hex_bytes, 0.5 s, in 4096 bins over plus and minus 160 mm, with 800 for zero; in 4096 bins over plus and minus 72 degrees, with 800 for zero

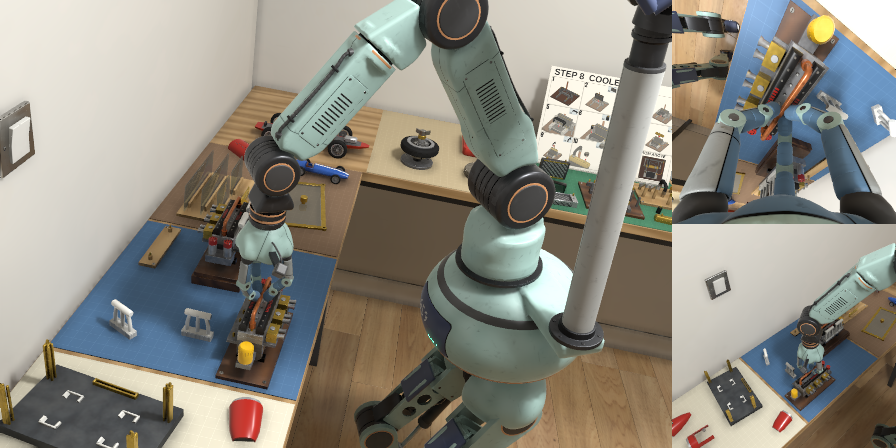R -34 730 936, 0 100 2, -99 -1 17, 4, tips 0 -13 147, 7 5 146, -7 5 146. Base. Camera 851, 7 52 85, 99 -14 0

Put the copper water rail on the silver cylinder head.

80B800870800800800FFF800800800800800800800800800800800800
